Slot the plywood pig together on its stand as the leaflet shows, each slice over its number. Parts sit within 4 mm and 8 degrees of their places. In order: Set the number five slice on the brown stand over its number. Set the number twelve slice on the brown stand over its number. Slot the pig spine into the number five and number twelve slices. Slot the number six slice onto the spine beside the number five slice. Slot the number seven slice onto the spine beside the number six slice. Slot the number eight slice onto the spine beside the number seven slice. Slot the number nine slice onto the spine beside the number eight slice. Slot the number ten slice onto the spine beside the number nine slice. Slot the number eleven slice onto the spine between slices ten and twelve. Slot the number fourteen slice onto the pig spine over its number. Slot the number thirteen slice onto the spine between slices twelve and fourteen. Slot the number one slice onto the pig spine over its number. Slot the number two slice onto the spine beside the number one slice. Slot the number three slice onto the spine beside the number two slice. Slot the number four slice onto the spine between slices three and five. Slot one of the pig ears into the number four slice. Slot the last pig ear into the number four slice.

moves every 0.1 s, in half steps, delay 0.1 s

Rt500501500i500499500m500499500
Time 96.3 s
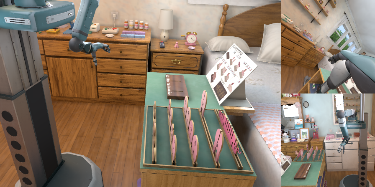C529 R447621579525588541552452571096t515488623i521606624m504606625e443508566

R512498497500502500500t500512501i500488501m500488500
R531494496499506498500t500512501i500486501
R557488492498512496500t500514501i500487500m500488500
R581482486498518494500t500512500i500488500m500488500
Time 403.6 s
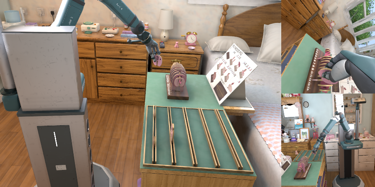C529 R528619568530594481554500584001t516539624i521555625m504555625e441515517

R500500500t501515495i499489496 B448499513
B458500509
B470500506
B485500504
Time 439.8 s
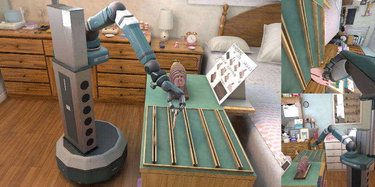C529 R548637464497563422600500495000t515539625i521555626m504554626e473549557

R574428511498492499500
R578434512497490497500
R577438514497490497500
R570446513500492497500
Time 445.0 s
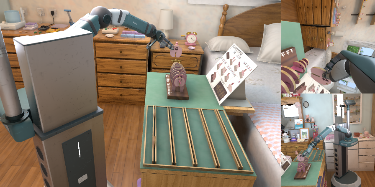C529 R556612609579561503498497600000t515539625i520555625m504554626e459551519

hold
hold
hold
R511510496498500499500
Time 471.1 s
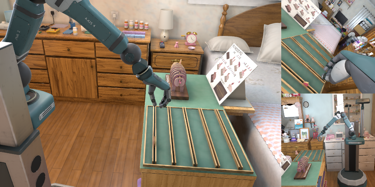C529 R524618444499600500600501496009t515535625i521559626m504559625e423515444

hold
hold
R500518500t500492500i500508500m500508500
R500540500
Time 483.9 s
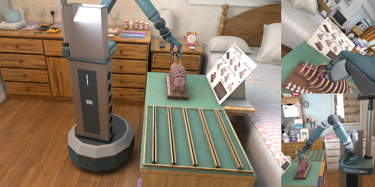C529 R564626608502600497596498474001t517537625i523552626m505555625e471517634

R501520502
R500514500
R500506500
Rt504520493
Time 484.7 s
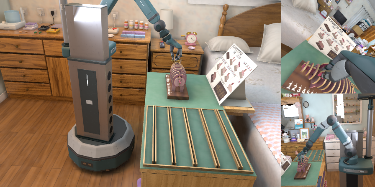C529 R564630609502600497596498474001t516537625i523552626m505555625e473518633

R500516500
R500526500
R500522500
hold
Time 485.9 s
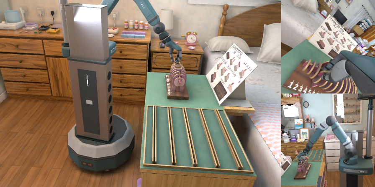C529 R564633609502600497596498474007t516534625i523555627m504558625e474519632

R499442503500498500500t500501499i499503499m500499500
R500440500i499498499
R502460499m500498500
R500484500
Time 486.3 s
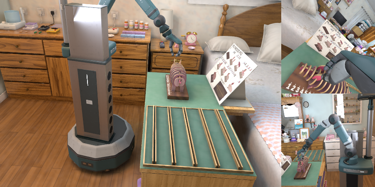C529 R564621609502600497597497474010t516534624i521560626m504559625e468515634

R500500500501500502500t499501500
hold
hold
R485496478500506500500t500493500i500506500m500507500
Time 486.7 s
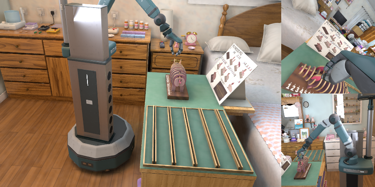C529 R563621609501600497597498474009t515535624i521559626m504559625e467515635

R468492455500512500500t500481500i500518500m500519500
R451488434500516500500t500471500i500529500m500525500
R444486422500520500500t500470500i500530500m500526501
R438486418500522500500m500520500
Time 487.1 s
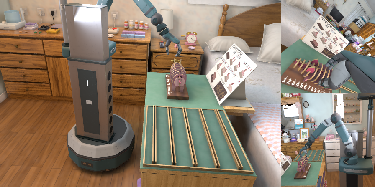C529 R556619599501600497594498466053t515513625i521582626m504580626e463513634

R436486414498522501500
R436486414498522501500
R438486418498522501500
R448488433500518500500
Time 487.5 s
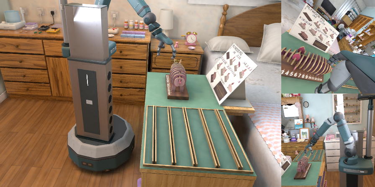C529 R544616583501600497587498451082t515498624i521596626m504595625e457511632

R460492450501514502500
R477496471
R490498487498502501500
hold
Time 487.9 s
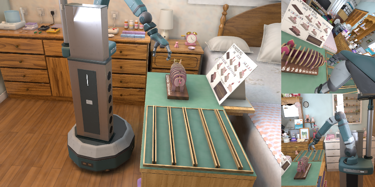C529 R537615574500600497583498444083t515498624i521596626m504595625e453511631

hold
hold
hold
hold
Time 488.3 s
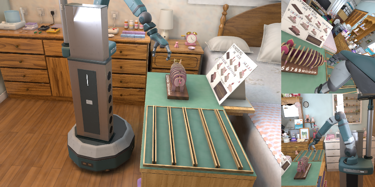C529 R537615574500600497583498444083t515498624i521596626m504595625e453511631

hold
hold
hold
hold
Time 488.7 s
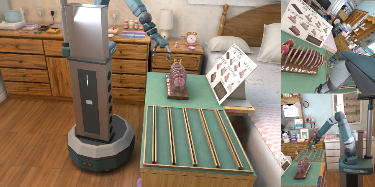C529 R537614574500600497583498444083t515498624i521596626m504595625e453511631

done
